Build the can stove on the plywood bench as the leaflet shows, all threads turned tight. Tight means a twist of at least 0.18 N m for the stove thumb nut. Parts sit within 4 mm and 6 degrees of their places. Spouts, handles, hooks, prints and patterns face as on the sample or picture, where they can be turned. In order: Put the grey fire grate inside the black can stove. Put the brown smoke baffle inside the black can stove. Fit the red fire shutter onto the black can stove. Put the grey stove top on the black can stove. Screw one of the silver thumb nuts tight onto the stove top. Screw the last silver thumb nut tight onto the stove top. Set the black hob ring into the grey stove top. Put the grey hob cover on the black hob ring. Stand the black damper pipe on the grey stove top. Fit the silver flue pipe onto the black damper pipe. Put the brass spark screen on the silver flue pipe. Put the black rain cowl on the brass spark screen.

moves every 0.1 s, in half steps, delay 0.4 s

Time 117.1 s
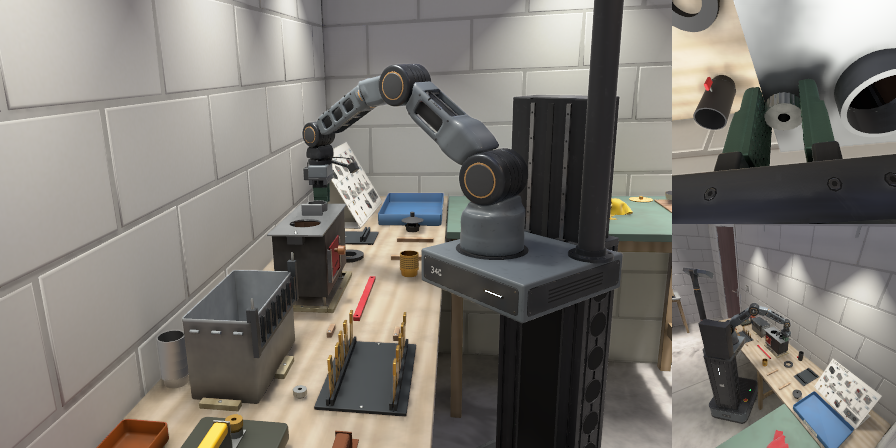C515 R485597665499600500473500404025e539514608

R500500500498606499500
R500500500500606500500
R500500500500606500500
R500500500500604500500
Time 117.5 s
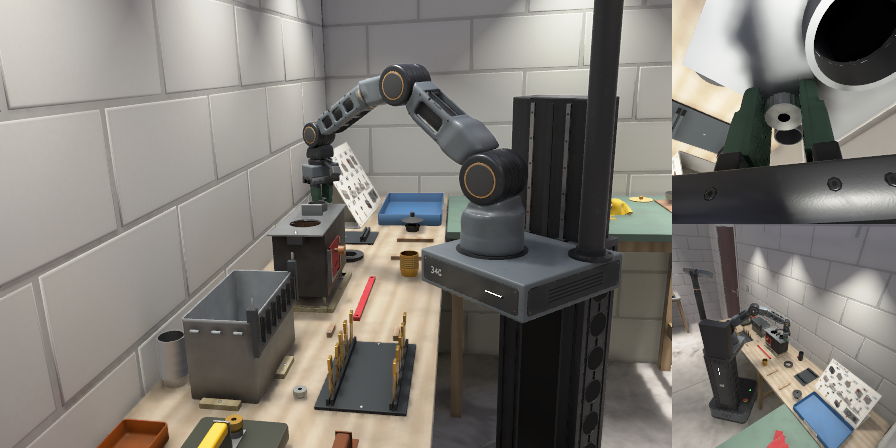C515 R485597665499600501413499450025e539514608

R500500500500604500500
R500500500500606500500
R500500500500606500500
R500500500500606500500
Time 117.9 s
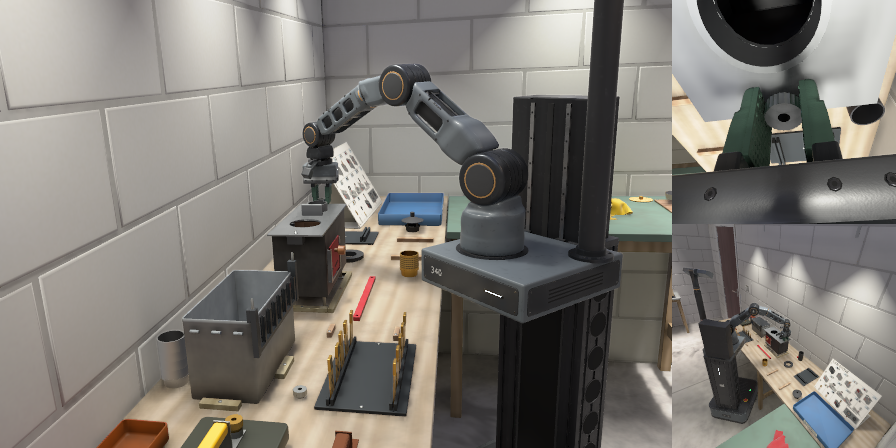C515 R485597665499600501403499526025e539514608

R500498500500604500500
R500498500499606502500
R500498500500604500500
R500498500500600500510
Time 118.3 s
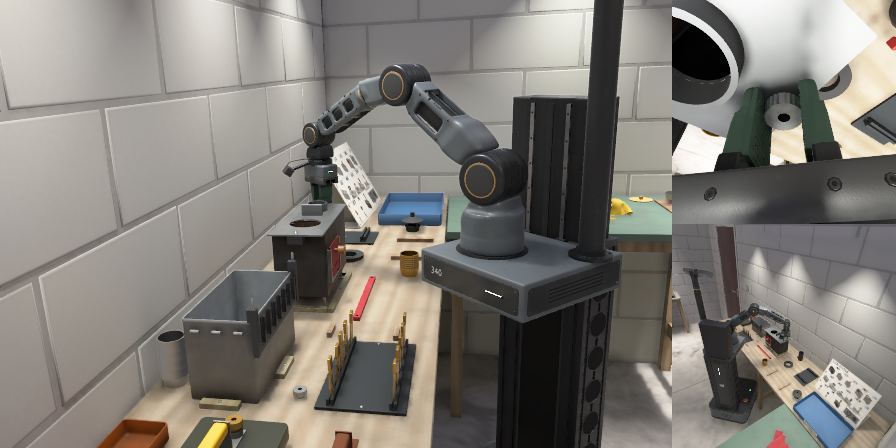C515 R485597665499600501449499586025e539514608

R500500500500578500509
R500500500500550500500
R500500500500510500500
R500500500500472500500
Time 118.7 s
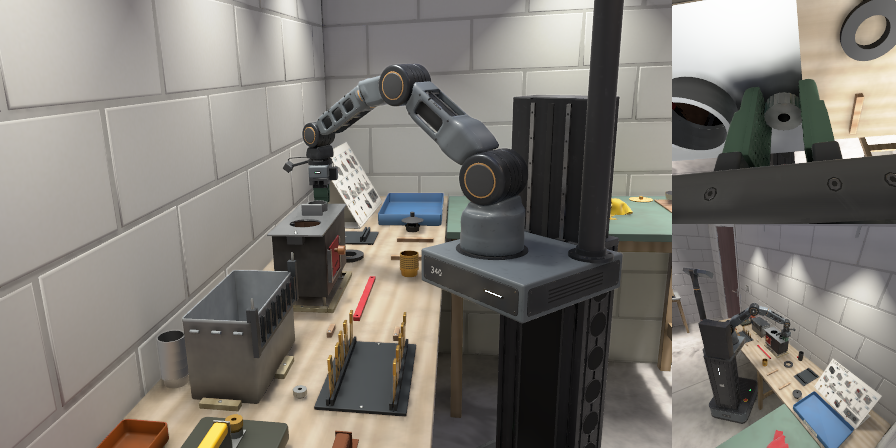C515 R485597665499600501524499597025e539514608

R501500498500436500500
R501500498500410500500
R500500500500398500500
R500500500500394500500
